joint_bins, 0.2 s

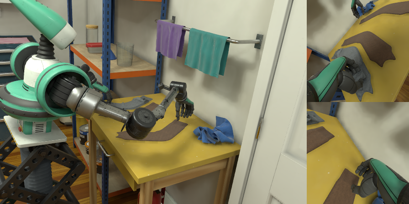R joints 67 38 -50 78 57 -66 8, 657 -199 913, 0 0 -100, 93 36 0, 36, tips 15 21 124, 21 72 125, 4 72 125, -12 73 122, -28 75 110. L joints 35 82 -43 135 59 -49 25, 408 205 877, 2 0 -100, -85 53 -2, 25, tips 16 -32 122, 21 -71 124, 4 -73 124, -12 -73 122, -28 -75 109. Torso joints 238. Base. Camera -272 -1127 1515, 58 72 -38, 80 -60 7

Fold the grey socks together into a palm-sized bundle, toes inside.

128 128 128 128 128 128 128 94 128 128 128 128 128 128 128 128 128 128 128 128 128 128 128 129 125 128 127 127 126 128 36 128 126 127 128 131 127 128 131 128 128 131 128 128 131 128 128 128 128 128
